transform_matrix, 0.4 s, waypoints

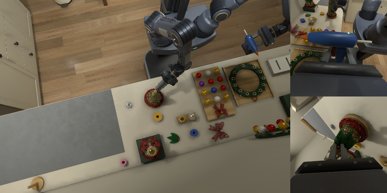R 406 -263 943, 38 -79 -49, 41 61 -67, 13. L 295 337 1047, 5 -82 -57, -100 -6 0, 41. Base. Camera 690 -419 2039, -22 5 -97, 24 97 0
right matrix: -0.831 0.409 0.377 0.406 -0.054 0.615 -0.787 -0.263 -0.554 -0.674 -0.489 0.943; gripper: 0.013
left matrix: 0.037 -0.998 0.045 0.295 -0.564 -0.058 -0.824 0.337 0.825 0.005 -0.565 1.047; gripper: 0.041
base: 0.000 0.000 0.000

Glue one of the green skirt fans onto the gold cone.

right matrix: -0.830 0.410 0.377 0.406 -0.055 0.614 -0.787 -0.265 -0.554 -0.674 -0.488 0.943; gripper: 0.008
left matrix: 0.037 -0.998 0.045 0.295 -0.563 -0.058 -0.824 0.336 0.825 0.005 -0.564 1.047; gripper: 0.039
